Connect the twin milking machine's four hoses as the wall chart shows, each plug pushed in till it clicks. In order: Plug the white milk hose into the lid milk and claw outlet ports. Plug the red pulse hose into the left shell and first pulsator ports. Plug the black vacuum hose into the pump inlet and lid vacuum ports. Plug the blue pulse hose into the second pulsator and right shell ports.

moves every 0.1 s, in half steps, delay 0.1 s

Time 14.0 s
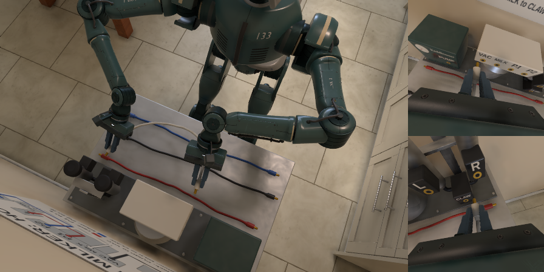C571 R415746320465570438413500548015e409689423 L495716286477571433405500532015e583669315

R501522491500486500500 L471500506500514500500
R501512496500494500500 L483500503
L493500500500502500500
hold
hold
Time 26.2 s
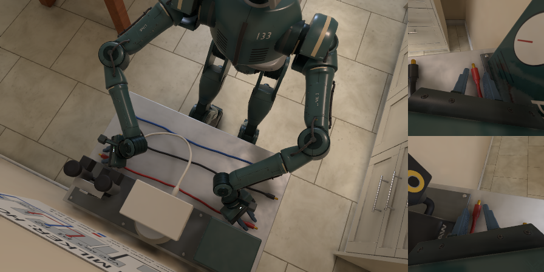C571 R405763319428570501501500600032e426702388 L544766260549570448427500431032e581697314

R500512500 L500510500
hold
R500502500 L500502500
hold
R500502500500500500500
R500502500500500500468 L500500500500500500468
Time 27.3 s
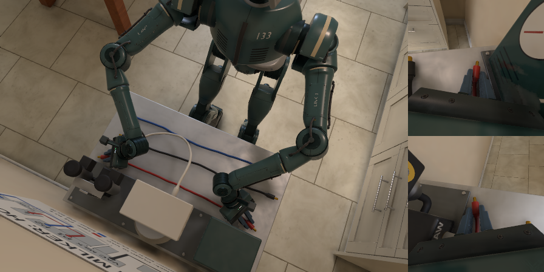C571 R405765319428569501501500600016e427703387 L543768260549570448427500431016e580698314

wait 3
R499496509 L507500505
R502490518 L510492514500504500500
R510476531500498500500 L514480532500508500500
R517464542499496502500 L516466543498512499500
R524448553499490502500 L516450558500516497500
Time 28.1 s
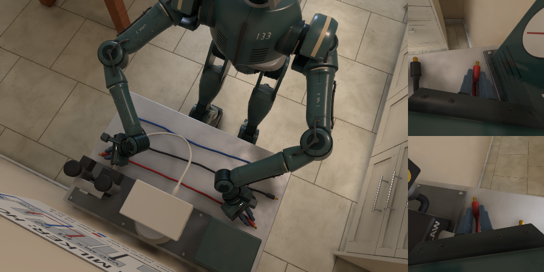C571 R407763322428570500501500600016e424702390 L544766263547570446425499434016e584697313

R526436560502482501500 L513438568500518497500
R531424564502476501500 L509428575500520500500
R534418566500474500500 L506422578500522500500
R536420560500472500500 L503420576501524498500
R535424551500470500500 L495422570500526497500
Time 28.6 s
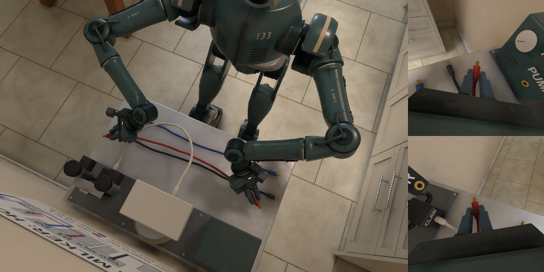C571 R415747337429569488483500599016e414693406 L547750281537570438415499448016e597686313

R530436534500468500500 L475428556500528497500
R524450512500466500500 L454432541500532500500e487450505
R516466484500464500500 L429438524500534500500e469440505
R513476465500462500500 L413444509500538500500e459450506
R512482455500460500500 L403448502500540500500e459464506
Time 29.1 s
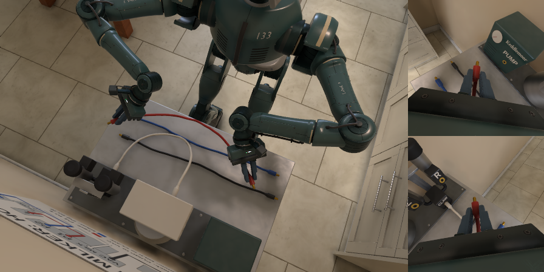C571 R422733343435569468455500590016e410686418 L538731294519569430404500473016e597673314

R512486452500460500500 L402450500500540500500
R512486452498460499500 L401452501500538500500
R510488451498462499500 L398458499500538500500
R511492449500464500500e501492498 L397470496500536500500
R510496448500466500500e503494492 L398482492500534500500
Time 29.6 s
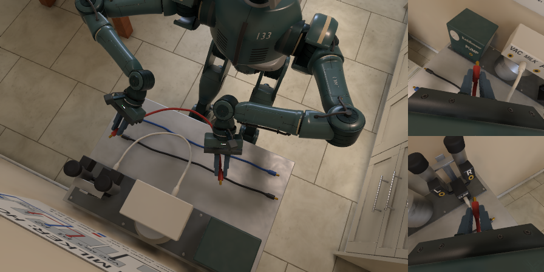C571 R425729329452569446425500566016e409684421 L509718294493569428401501511016e584665316

R508498444498468499500e504496488 L396492491499534502500
R506500446498470499500 L399498490499530502500
R507500451498474499500 L411500491499526502500
R505500462500482500500 L431502493502520501500
R502498472500490500500 L455500495502512501500
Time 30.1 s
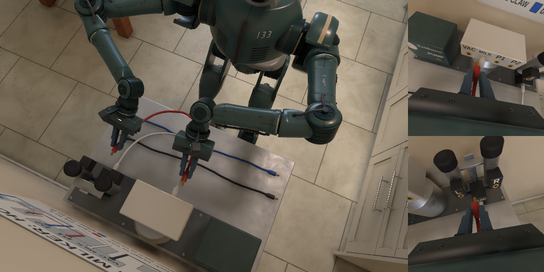C571 R427728317467569436411500545016e410683418 L485716292475569432406501535016e572666317

R503500482500494500500 L475500497500506500500
L490500500
hold
L500500500
hold
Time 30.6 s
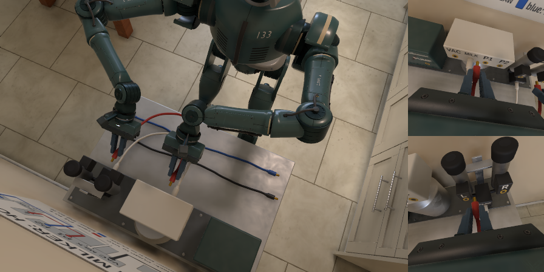C571 R427728313471569434409500540016e410684416 L479716292471569434409500541016e568667318

R500500500 L500502500
R505506496 L493508500
R511516491 L486518500
R519530484 L477530498
R524536480 L470538498502500501500
R521532478 L469534495
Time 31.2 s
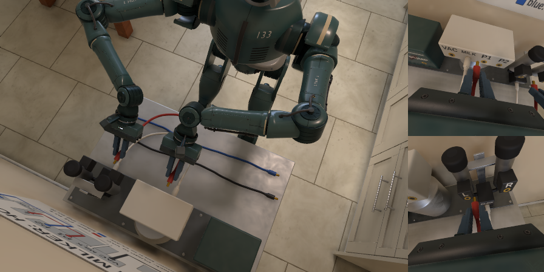C571 R429731311471569434409500541016e411685413 L476720292471569434409500540015e565669319

R514524480501500498500 L477526491
R504512481 L485512487
R497504483 L490504486
R493500485 L494500484
R492498484499500502500 L495498482
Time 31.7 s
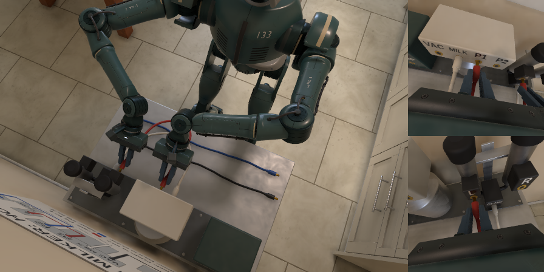C571 R432737305471570435409500540016e413687407 L470725289471570435409500541016e560673320

R490498483 L496498478
R488496479 L495498472497498500500
R487496481496502502500 L496498470
R483496476 L495498465494496501500
R482494473 L494498464
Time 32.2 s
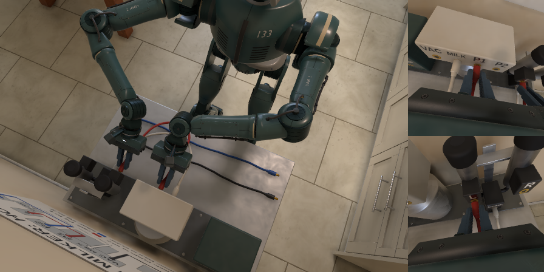C571 R431737303471570435408500540016e414687406 L469725287471571435409500541015e559674320

R485494477 L497498466
L495498465
hold
hold
R491496489 L498498482495498504500
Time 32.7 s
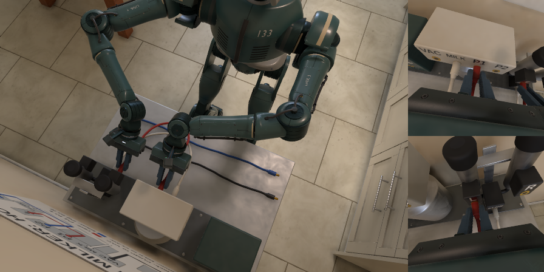C571 R430737302471571435409500541016e414687404 L469725286472571435409501540015e558674321

R498498496497500500516 L499500494496500502516
R498498499 L500500497497500500500
hold
R500500503
hold
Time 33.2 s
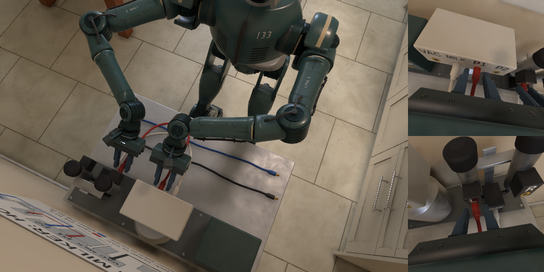C571 R430736302471570435409500540032e414687405 L469725286472570435408501540031e559674320

hold
R500498503 L502498501
R503492507 L503490507
R506482512 L506482512
R507468522500502500500 L513470519502498501500
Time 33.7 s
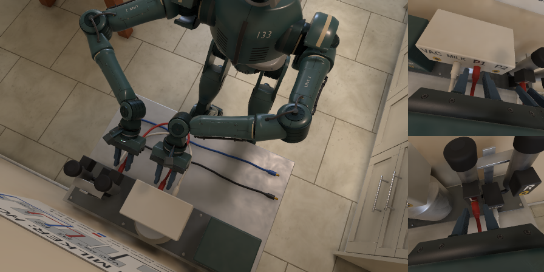C571 R431735303471570435409500541032e414687406 L469723287471570434408501540031e559673320

R508458530500506500500 L524462524502494501500
R502460536501512498500 L541466522500486500500
R496472537503520495500 L558478514500478500500
R486486537505530493500 L577492503501470498500
R480496535506536492500 L589504495503464500500
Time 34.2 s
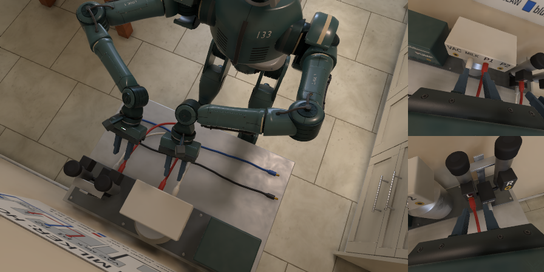C571 R431727311465571439414502551032e412683410 L480717292479570432404500529031e564668319

R480500535506536492500 L596512489502462501500
R479500534506538492500 L597514490500460500500
R477500535507538493500e502486497 L597514490501460498500
R479502537507538490500e502486497 L596512492503460500500
R479502537506538492500e501494498 L596516492503460500500
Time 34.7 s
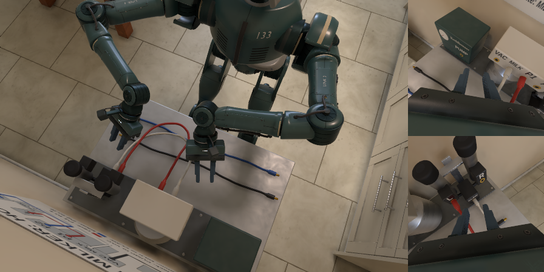C571 R425727321453577457436504577032e412682410 L505719289503571429400499495031e575667317

R478504538506540492500e502502494 L598520493501458498500
R479504537507538493500 L598536493501460498500
R482504536506538492500 L595544494500460500500
R482506536506538492500 L597560495502460501500e542522496
R482506536506538492500 L595564494502460501500e536516498
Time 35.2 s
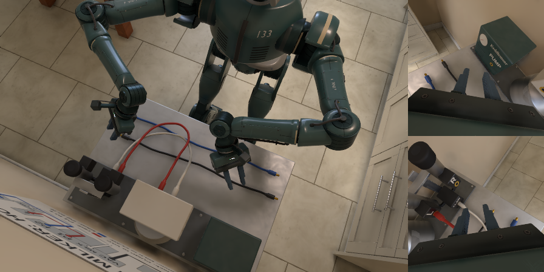C571 R420728332448583480470504595032e412682409 L533729287530571437410499456031e588670314

R481506538506538492500 L596568496503460500500
R482506536506538492500 L593568497501460498500
R483514535506538492500 L588570496501462498500
R486526530506538492500 L581564496500462500500
R490548525505538493500 L566556497502460501500
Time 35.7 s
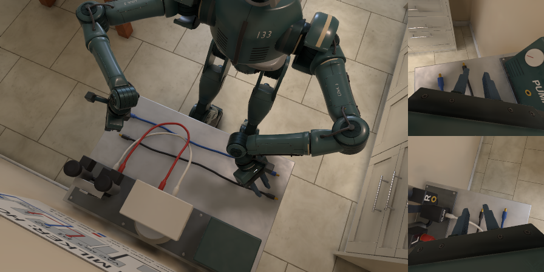C571 R416730340451587499501502600032e412683410 L555746286549572450429500430031e597677313

R494570515502536497500 L544548499502460501500
R497584508501534498500 L523536499500464500500
R500584503500530500500 L507524500500470500500
R502568501500522500500e511524478 L500516500500476500500
R501544498500512500500 L497510500500484500500
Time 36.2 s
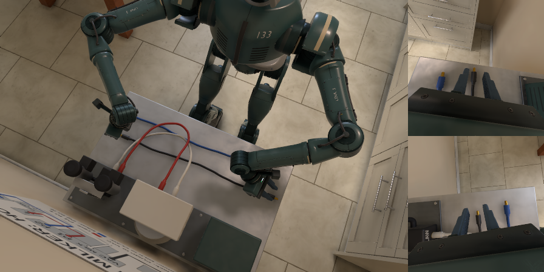C571 R415750343456588515532500595032e414691406 L563756286562572469455500411031e597685313

R500522500500506500500
L500500500
hold
hold
R507506497500500500500 L501506498
R515512493500502500500 L504512498500498500500
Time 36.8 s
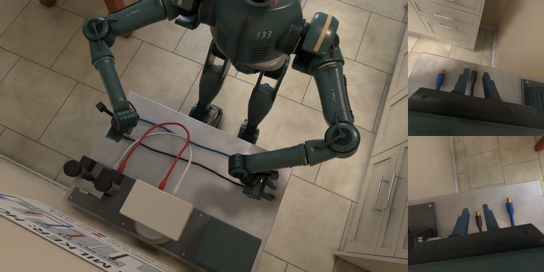C571 R415754343456588517536500593032e415692404 L563757286563572472459500409031e596686313

R525522488 L507518497500496500500
R529528486500504500500 L507524497500494500500
R526532487500504500500 L507528497
R521534491 L504532498500498500500
R511532495 L501530498
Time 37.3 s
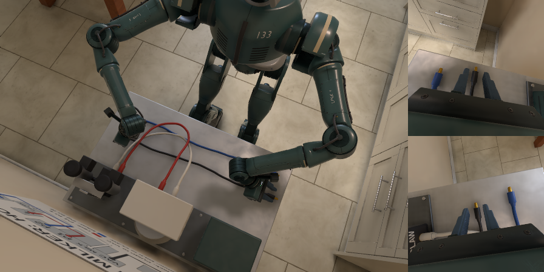C571 R421760340457588518538500593032e418696399 L564762285564572474463500407031e595689313

R504528498 L500528500
R500520500 L500520500
R500512500 L500512500500500500500
hold
hold
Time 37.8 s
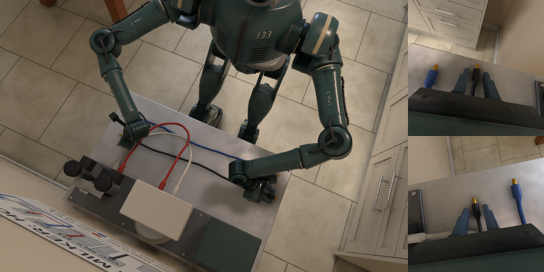C571 R422766340456588518538500592032e419699397 L564768285564572474463500407031e594692313

hold
R497502500500500500468 L500502500500500500468
R496506502
R496506502
hold
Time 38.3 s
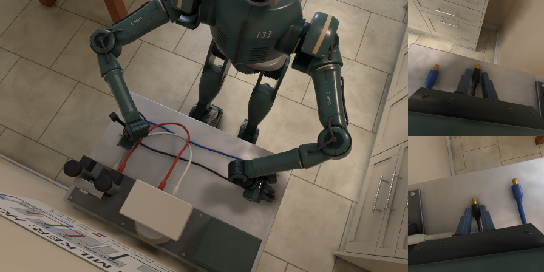C571 R422766340456588518538500593017e419699398 L565768285565572474463500407021e594692313

hold
hold
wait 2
R499494504 L500494500500502500500
R503484507 L500482503500504500500
R506464509 L503462507500510500500
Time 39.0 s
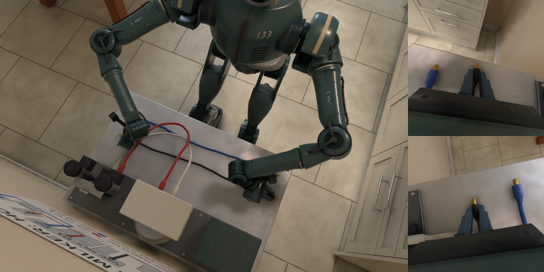C571 R422766340457588518538500592015e418698398 L564767285564572474462500407015e594692313

R511448512500496500500 L503448510500514500500
R516438516500488500500 L504440512500518500500
R521436519500482500500 L501438516500524500500
R525434520500474500500 L500436517500528500500
R528436520500466500500 L499438519501530498500
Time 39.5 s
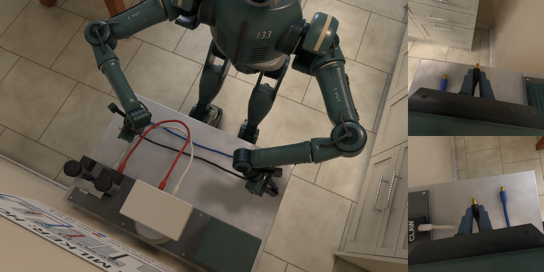C571 R425753344455588514531500595015e416693402 L565754288560572465449500414015e601684313

R528438520500462500500 L497440518501532498500
R530440516500462500500 L496444517500532500500
R535442503500462500500 L492454511500532500500
R539448486501462498500 L488466504500534500500e519470511
R546454466501460498500 L479478492500536500500
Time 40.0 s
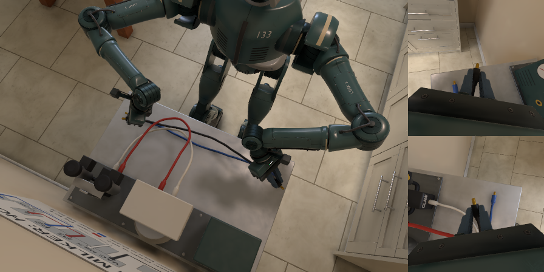C571 R433737347453588499498501600015e413686408 L564739292547572449427500432015e609675316

R552458451500462500500 L472488485500538500500
R557460440500462500500 L469496478500540500500
R559464437500462500500 L467500477500540500500
R558464435498462499500 L466500479500538500500
R558462435498464499500e530476458 L465498477500538500500
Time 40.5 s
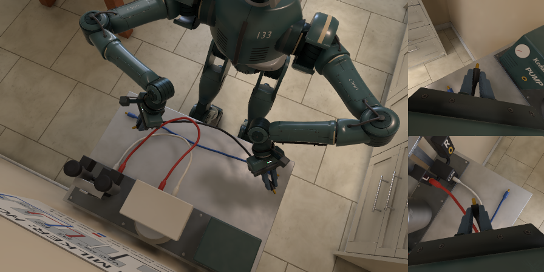C571 R447726335456588483464499593015e418680398 L557736288527572436408500461015e612671318

R558462435498464499500e536472457 L465500477500540500500
R558464435498462499500 L465502477499540502500
R558470431498462499500 L463506476499540502500
R558476428498464499500 L461510472500538500500
R559486419500464500500 L459518468500538500500
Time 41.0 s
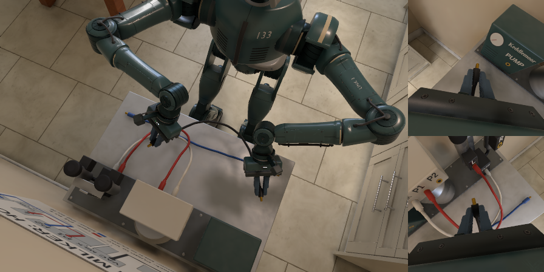C571 R462716317465588469435500576015e427675386 L547737282503572430400500496015e616671319

R558492414498462499500 L457524464502538501500
R557498415498464499500 L455526463502536501500
R557500415498466499500 L455526463500536500500
R550502425498472499500 L460524470500530500500
R539502442498478499500 L470520474500522500500e485502494
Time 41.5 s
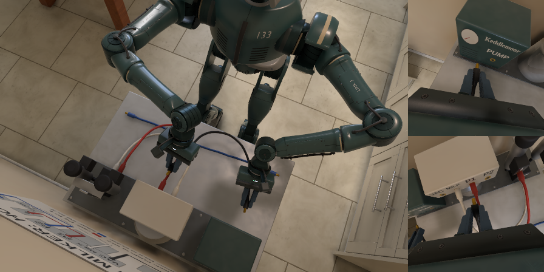C571 R477714295476589460414500551015e441674374 L536743273480572434404500529015e616675318

R524500463498486499500 L480514483499514502500
R512500479 L487506491
L495504497500502500500
R501500498
R500500500500500500500
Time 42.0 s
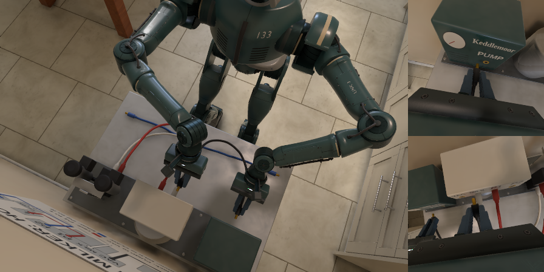C571 R483714286481588457409500541015e448675369 L531746269472572436409500540015e613676317

hold
hold
hold
hold
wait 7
R505508496506500499500 L493508500
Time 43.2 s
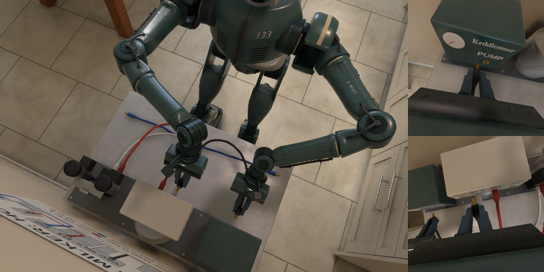C571 R483714286481588457409500541015e448675369 L531746269472572436409500540015e613675317

R514518490511500495500 L486516500
R526530484519500491500 L475528497
R532536483522500489500 L470534498
R528534481521500491500 L469532495
R519526479516500494500 L474524492
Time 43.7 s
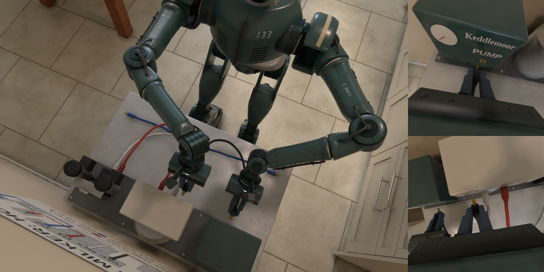C571 R487720283486594468409500541015e456678365 L526751268472572436409500540015e608678315

R508516481510500497500 L482514487
R499506484 L490504486
R492500484 L494500484
R492500484 L494498484
R488500482497500500500 L493498485
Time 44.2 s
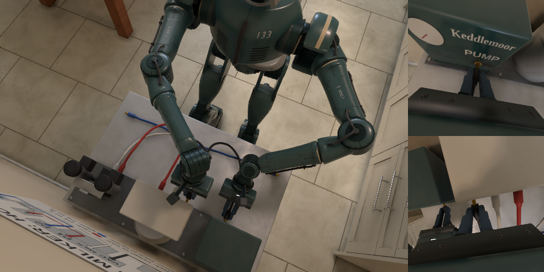C571 R489723278489596476409500541015e468679361 L521755265472572436409500541015e602681314

R488500479 L495496479
R485500477496502502500 L493494475497500500500
R482502473 L494494474494498501500
R481502472493504503500 L494494471
R482502477 L494492471
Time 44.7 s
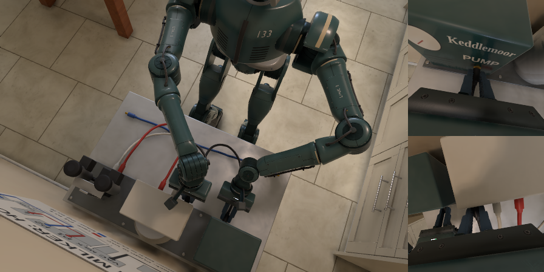C571 R488723276489597476409500541015e474680360 L521755263472573437409500541015e600681314

R480502476
L496492478
hold
hold
R489502488493500503500 L499496487
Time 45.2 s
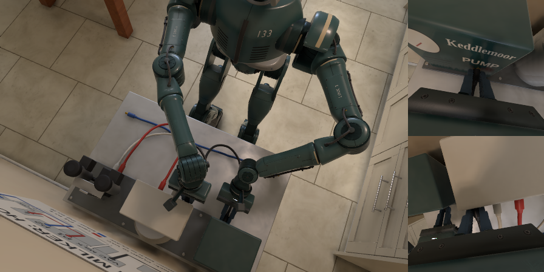C571 R488723276490597477409500541015e475680360 L520755262472573437409500541015e600681314

R497500498496500502516 L500498497497500500517
R498500499499500502500
R498500499 L500502503
hold
hold
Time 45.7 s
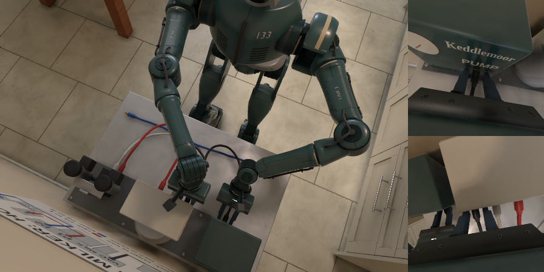C571 R488723275489597477409500541032e473679360 L520755262472572436409500541032e600681313

hold
R500498500
R502490501 L502492504
R502478504 L506480512
R502462511 L511466522502498501500
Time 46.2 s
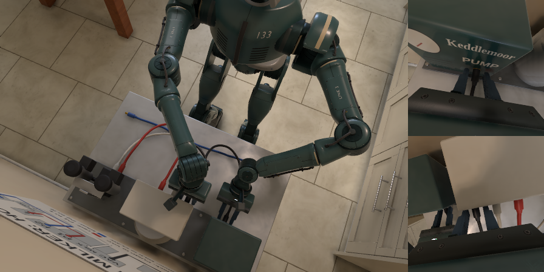C571 R488722276489596476409500541031e472679360 L520754262472572436409501541032e601681314

R495450521499504502500 L519460533502494501500
R481452538497510505500 L528462540500486500500
R466464555495514507500 L539472545500478500500e521478508
R448482571493520507500 L547484548501470498500
R436498584490526510500 L553494550501464498500
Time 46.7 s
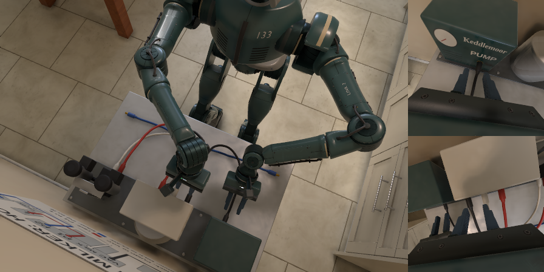C571 R485712283485595475412498547031e461673364 L527745271478572434405500532032e607676315

R428506591491530513500 L556502552503462500500
R427508593494530513500 L559504551502460501500
R426508595492530511500 L561504553502458501500
R426508595492530511500 L556504552501460498500
R425510596491530513500 L558506553501460498500
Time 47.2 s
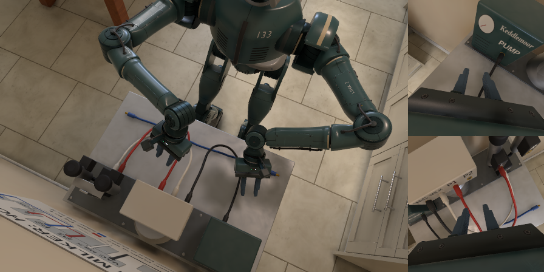C571 R467712306469591472426495567031e436672379 L541745284500573431400499498032e610675316

R429514594492530514500 L560510554501460498500
R431522591492528514500 L560510554502460501500
R431528591492528511500e453498567 L557510555502458501500e500508500
R431534591492528511500e455502571 L554512552503458500500
R432536589492530511500e460514567 L549514549501460498500
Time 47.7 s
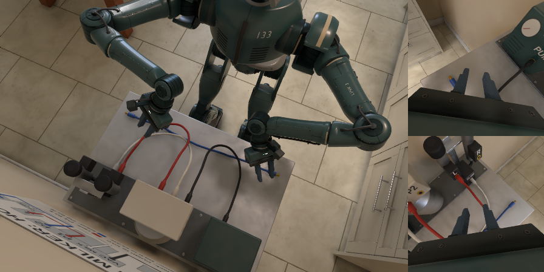C571 R447718334450583475449495586031e418672400 L558747300527573438409499460032e611678316

R434540590492530511500e464520568 L541520539501460498500
R435540589492528511500 L528526527501460498500e479512492
R440544582492528511500 L514530515501464498500e467504491
R445552574495528511500 L504530505500468500500e467504491
R458568556497532508500 L502524501500476500500e479514495
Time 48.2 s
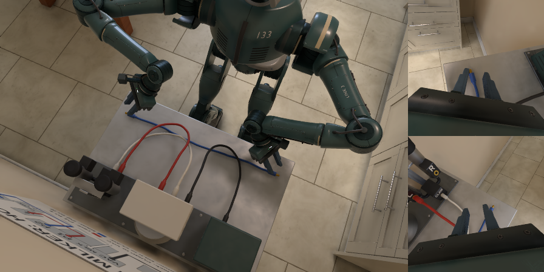C571 R432727354438576482470499595031e411677415 L566752308546573450426500433032e607681315

R473580538498534503500 L500516500502484501500e490512498
R489590519499532502500 L500510500
R497586505499528502500 L498502499500498500500
R502572501502522501500 L500502500
R502546501501514498500
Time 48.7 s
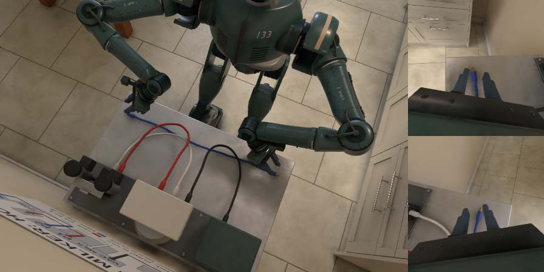C571 R426748363431573498498500600031e411687414 L566756308552574456435500424032e603683314

R502520501500506500500
R500506500500502500500
hold
hold
R501510498 L501510498
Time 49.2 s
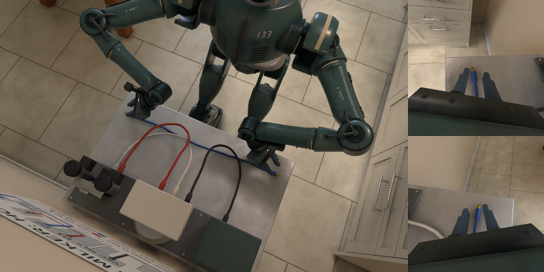C571 R426755363431573504505500600031e412691411 L566756308552574456435500424032e603683314

R500522497498498499500 L501522498
R500534497 L500536497
R498540499500498500500 L500542497499502502500
R501540498 L501540498
R500534500 L500534500
